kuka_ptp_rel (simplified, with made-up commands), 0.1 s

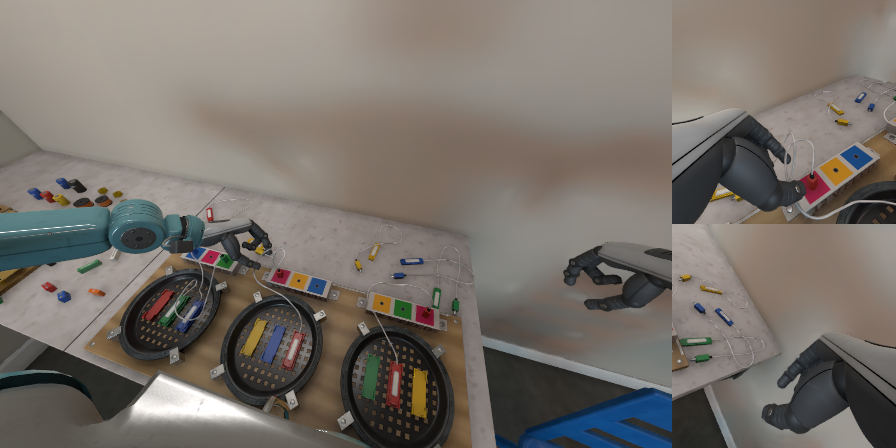R joints 66 88 -57 127 79 -55 17, 438 -331 170, 0 0 -100, 91 42 0, 14, tips 15 27 125, 15 67 125, 7 43 74. L joints 93 92 -110 131 77 -23 40, 389 262 97, -8 -52 -85, -99 16 0, 14, tips 15 -26 124, 15 -68 125, 6 -44 74. Torso joints 263. Base. Head 16 48. Camera 161 22 524, 64 18 -74, 27 -96 0

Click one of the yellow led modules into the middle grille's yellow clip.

R: GRIP(14.0)
L: PTP_REL {A1 0.63, A2 -1.23, A3 1.18, A4 -2.96, A5 8.68, A6 -2.90, A7 -10.68}
L: GRIP(14.1)
L: SET_thumb({thumb_x 0.5, thumb_y -1.1, thumb_z 0.0})
